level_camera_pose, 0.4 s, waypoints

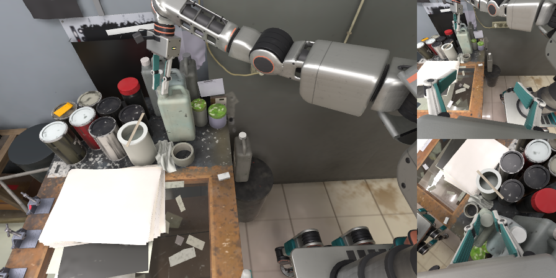R -204 539 659, -24 93 -29, -76 1 65, 33. L 105 405 46, -5 57 82, 98 20 -8, 144. Camera 828, -5 79 61, 100 6 0
R449635415476593471424501565033 L526601261495557582598520492144

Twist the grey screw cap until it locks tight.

R449636415465593485462501593023
